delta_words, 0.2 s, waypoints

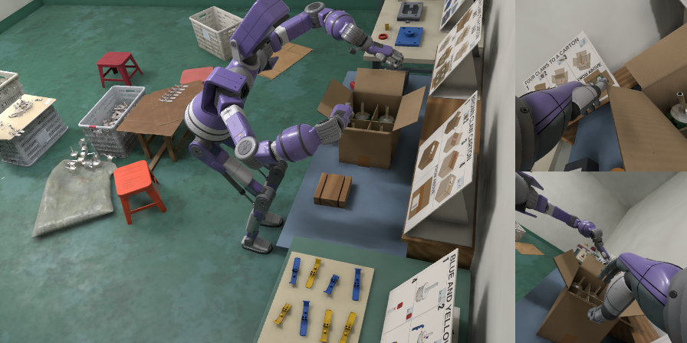R 163 1037 1345, 23 85 48, 37 -53 76, 62, tips 15 9 124, 24 85 125, 6 85 125, -10 41 66. L 402 1080 1722, 25 97 -7, -93 26 27, 0, tips 64 -96 79, 23 -81 105, 4 -85 112, -14 -80 107. Base. Camera 1326, -10 67 73, 99 14 0

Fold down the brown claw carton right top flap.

R right 2 down 8 away 7 tipaway 0 close 1t500500500i500500500m500500500r500500500 L left 2 down 6 near 9 cw 1t500501500i500500500m500500500r500502498 B500500500
